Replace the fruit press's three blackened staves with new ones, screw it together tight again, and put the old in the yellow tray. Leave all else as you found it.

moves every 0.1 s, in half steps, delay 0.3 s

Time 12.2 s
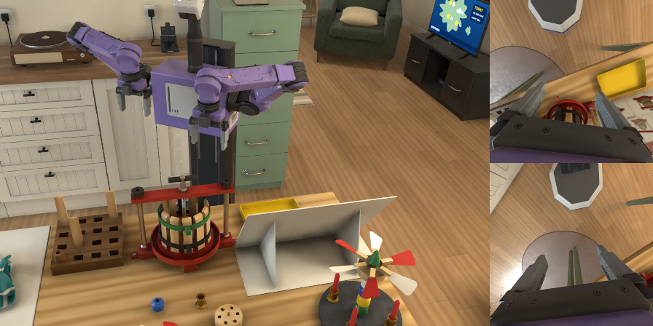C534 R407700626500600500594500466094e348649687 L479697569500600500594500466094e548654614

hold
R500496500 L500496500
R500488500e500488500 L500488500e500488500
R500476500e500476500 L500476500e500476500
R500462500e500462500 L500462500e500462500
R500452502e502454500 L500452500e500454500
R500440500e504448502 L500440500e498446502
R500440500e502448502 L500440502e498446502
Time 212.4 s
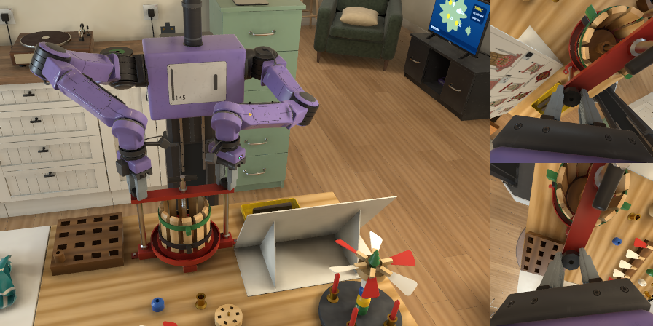C534 R433698501500600500560500420030e370623552 L494698514500600500426500568031e551663572

R500500500500500500512 L500500500500500500512
hold
hold
hold
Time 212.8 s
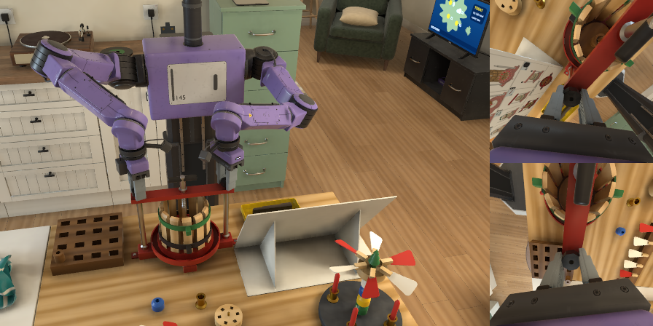C534 R433698501500600500550500413041e371621553 L494698514500600500435500576042e551665572

R500498500500496500500 L500500502500496500500
R500500500500462500500 L500500502500462500500
R500500500500416500500e486524495 L500500500500416500500e508476499
R500500502500382500500 L500498500500382500500
R500500502500370500500e483538492 L500498500500370500500e510462499
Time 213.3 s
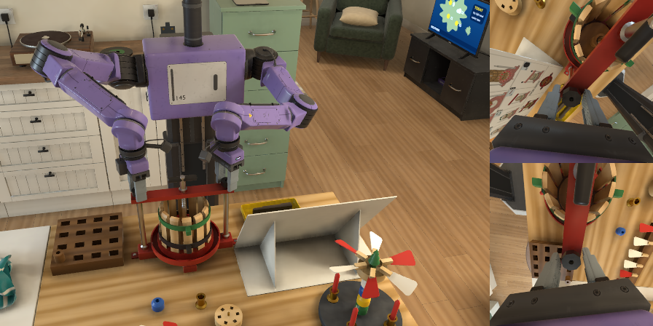C534 R433698500500600500550500414042e371621553 L494698514500600500435500576043e551665572

R500500500500368500500 L500498500500368500500
R502500500500366500500e487538493 L500500500500366500500e508462501
R500500500500366500500 L502500500500366500500
R500500500500368500500 L500500500500368500500e506464503
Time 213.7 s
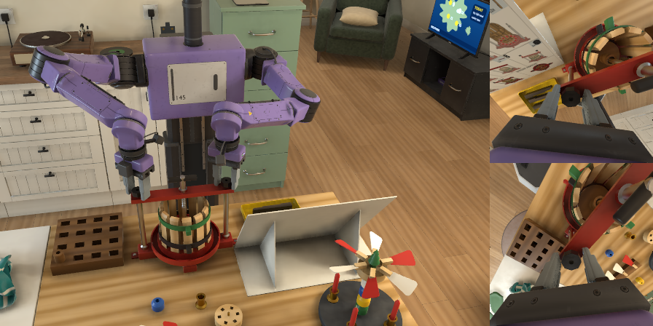C534 R433698501500600500595500469042e368628551 L494698514500600500401500513043e553658572

R500500500500368500500e493532493 L500498500500368500500
R500500500500368500500 L500498500500368500500
R500500502500366500500 L502500500500366500500e500458502
R500500500500368500500 L500500500500366500500
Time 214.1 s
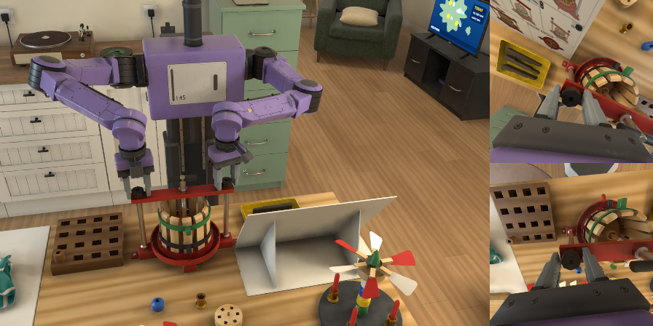C534 R433698501500600500586500551042e366633550 L494698514500600500424500435043e554651572

R500500500500368500500e496530496 L500500502502368500500e498462504
R500500500500368500500 L500498502502368500500
R500500500500366500500 L500500500500368500500e495464506
R500500500498366500500 L500498500500366500500
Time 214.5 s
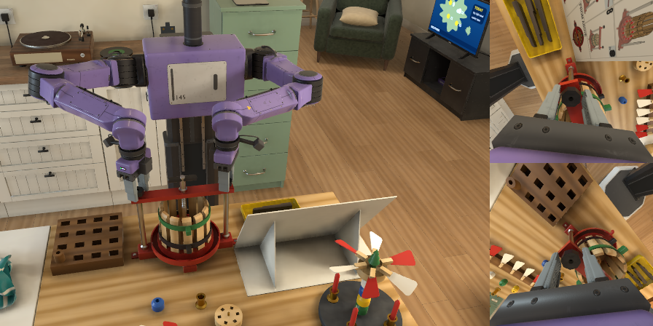C534 R433698501500600500519500598042e365638549 L494698514500600500499500400043e554642573

R500500500498366500500e496530498 L500500500500368500500e489462505
R500500502500368500500 L500498500500368500500
R500500502500368500500 L500500500500368500500e487462507
R500500500500368500500 L500498500500366500500
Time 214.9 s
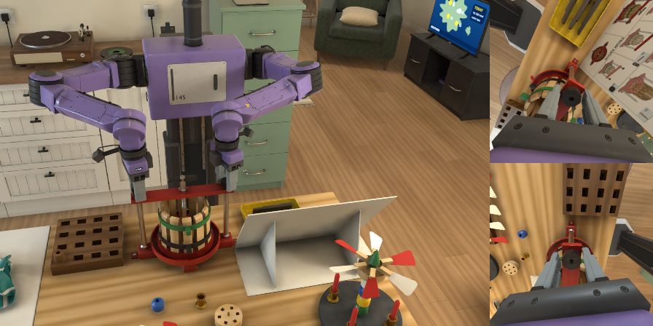C534 R433698500500600500448500585042e365642549 L494698514500600500567500426043e553637574

R500500500500366500500e500530498 L502500500500366500500e485462509
R500500500500366500500 L500500502500368500500
R500500500500368500500 L500500502500368500500e479462508
R500500500500368500500 L500498500500368500500
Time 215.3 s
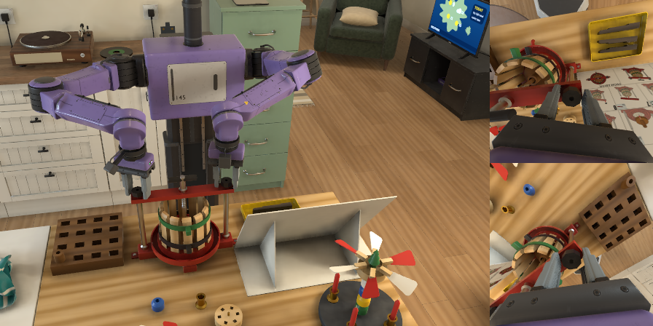C534 R433698501500600500400500507042e365648548 L494698514500600500599500511043e549627575

R500500500500368500500e502530498 L500498500500368500500e473462509
R500500500500370500500 L500500500500370500500
R500500500500404498500 L500500500500404500500
hold
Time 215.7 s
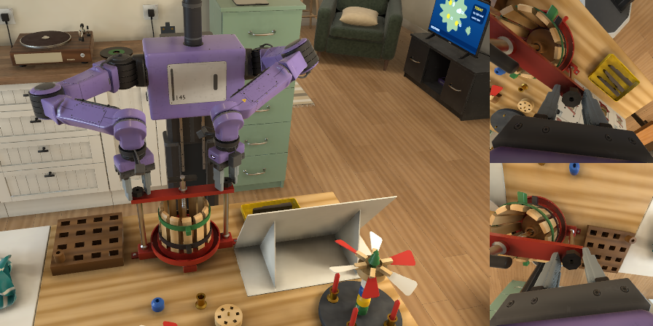C534 R433698500499600500429500430042e365652548 L494698514500600500558500582043e545620577

R500498500500486500500
hold
L500500502500500500500
hold
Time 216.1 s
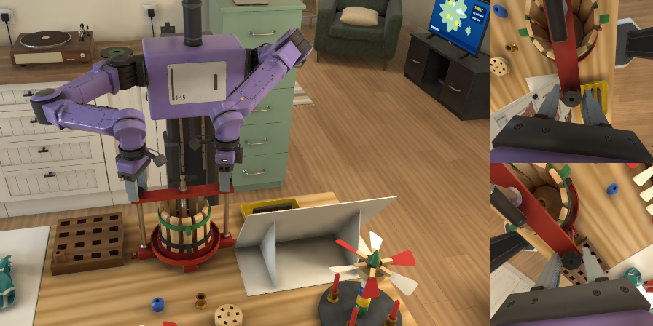C534 R433698500500600500474500403042e365655548 L494698514500600500508500600043e541616578

hold
R500500502500500500460 L500500500500500500460
R502500502500500500460 L500500500500500500460
R502500500500500500490 L502500500500500500460
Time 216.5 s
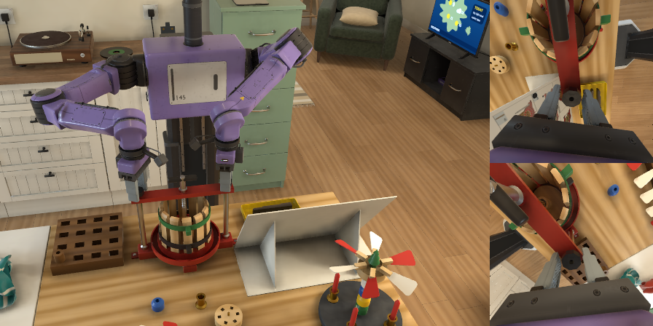C534 R433698500500600500474500403042e365655548 L494698514500600500508500600043e541616578

R502500500500500500490 L502500500498500500490
R502500500500504500490 L500500500500504500490e508508499
R502500500500536500500 L500500500500536500490
R502500500500578500500e496486502 L500500500500578500500
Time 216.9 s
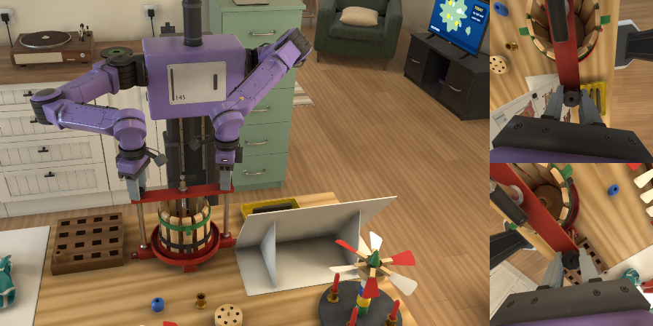C534 R433698500500600500474500403030e365655548 L494698514500600500508500600031e541616578

R502500500500610500500 L500500500500610500500
R502500502500622500500e496480502 L500500500500620502500e531538491
R502500502500624500500 L500500500500622502500
R502500502500624500500 L500500498500624502500e527542491
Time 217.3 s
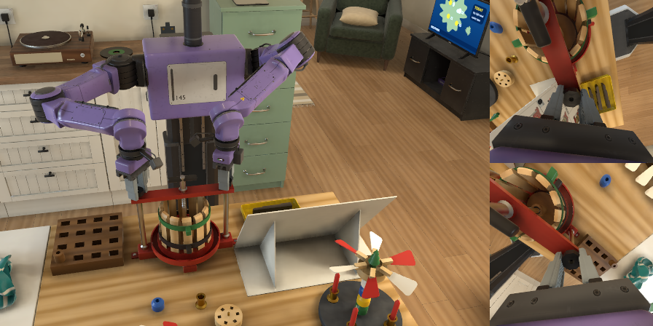C534 R433698500500600500439500421030e365653548 L494698514500600500546500589031e544620577

R502500502500622500500 L500500498500624502500
R502500502500622500500e500480502 L500500498500624502500e521544490
R502500502500624500500 L500500498500622500500
R502500502500624500500 L500500498500622500500e517546492
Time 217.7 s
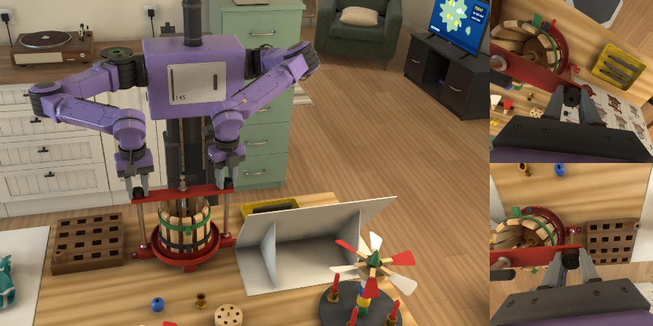C534 R433698500500600500403500477030e365649548 L494698514500600500592500540031e548624576

R502500502500624500500 L500500498500622500500
R502500502500624500500e504478500 L498500498502624500500e511546493
R502500502500624500500 L498500498502624500500
R502500502502622500500 L498500498502624500500e505544492
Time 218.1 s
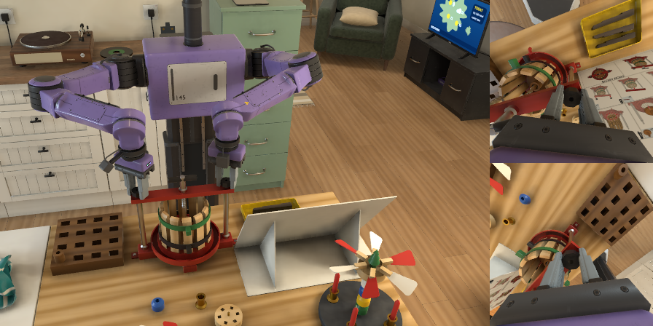C534 R433698500500600500415500552030e364645549 L494698514500600500593500464031e552632575

R502500502502622500500e506476501 L498500500502622500500
R502500502502624500500 L498500500502622500500
R502500502502624500500e506478503 L498500500502624500500e501536494
R502500502502620500500 L498500500500622500500
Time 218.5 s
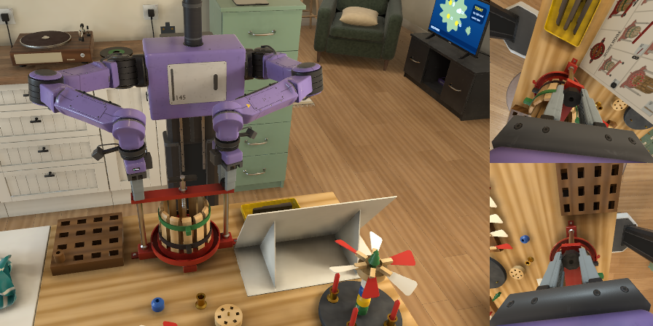C534 R433698500500600500476500597030e365641549 L494698514500600500540500408031e554639574

R502500500502588500500 L498500500500588500500
R502500500500548500500 L498500500500546500500
hold
hold
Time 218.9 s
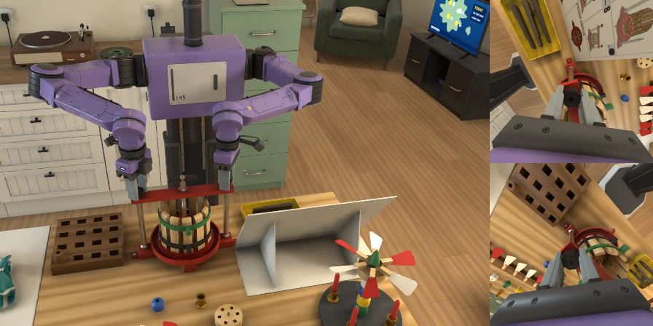C534 R433698500500600500550500587030e365637550 L494698514500600500466500406031e555646573

hold
R500500500500500500500
hold
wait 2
R500500500500500500512 L498500500500502500512
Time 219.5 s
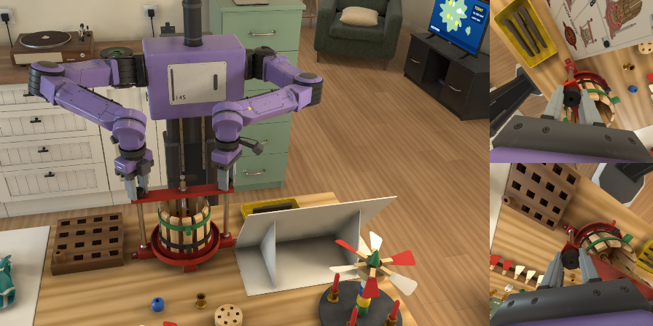C534 R433698500500600500559500580030e366635550 L494698514500600500456500410031e554647573

hold
hold
L500500500500502500500
R500492500 L500494502
R502468502500502500500 L502468502
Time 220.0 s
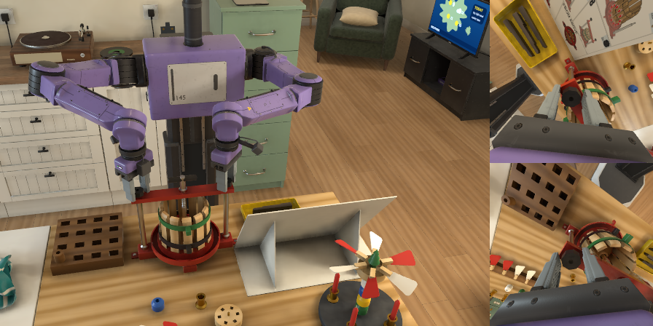C534 R433698500500600500560500580042e366635550 L494698514500600500455500411043e554647573

R498444504500502500504 L504442504500500500504
R483430514 L512426519
R461426528500500500510 L524426543500500500510e534462523
R431424548 L543424573
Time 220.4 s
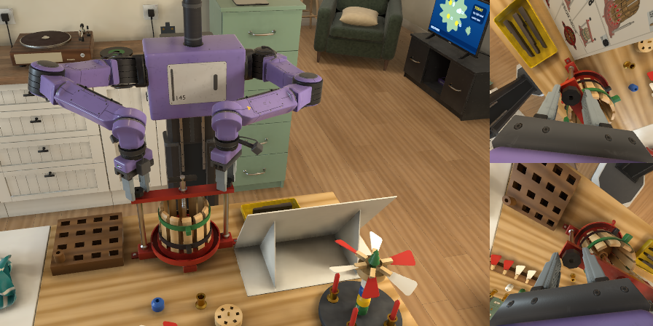C534 R433696500500600500560500580042e366634550 L494696514500600500455500411043e554646573

R407422563502500500509e419502570 L557422596500500500509
R396426572 L566426609
R399434570502500500505 L562434609502500500505
R416450558 L552450589
